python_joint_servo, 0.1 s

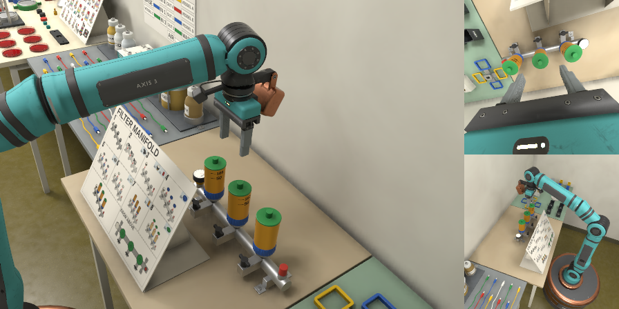R joints 60 0 80 0 100 -14, 354 -501 330, -1 0 -100, 71 70 0, 70. Base. Camera -437 -614 901, 79 12 -61, 19 -98 5
arm.servo_j([1.040, 0.002, 1.391, -0.004, 1.749, -0.252])
arm.gripper.move(0.070)
base.move(0.000, 0.000, 0.000)

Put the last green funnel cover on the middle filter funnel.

finish()
